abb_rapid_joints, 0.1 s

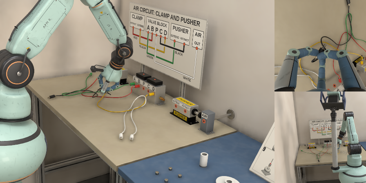R joints -2 26 112 37 48 -73, 406 127 89, -13 45 -89, 70 67 24, 2, tips 0 -13 135, 0 0 127, -7 11 134. Torso joints 278. Base. Camera -372 -1275 671, 53 78 -34, 83 -55 4
MoveAbsJ [-1.9,25.6,112.4,37.0,47.9,-73.4], vmax, fine, tool0;
g_MoveTo 1.5;
Set_thumb [0.0,-13.1,134.9];
Set_index [0.3,0.3,127.1];
Set_middle [-6.8,10.8,133.9];
Set_torso [278.1];
Set_base [0.0,0.0,0.0];

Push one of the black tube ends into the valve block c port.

MoveAbsJ [-2.5,26.8,110.1,32.6,51.6,-78.1], vmax, fine, tool0;
g_MoveTo 0.0;
Set_thumb [0.0,-5.0,129.6];
Set_index [1.1,0.3,128.7];
Set_middle [-1.3,0.6,127.5];
Set_base [0.0,-0.1,0.0];
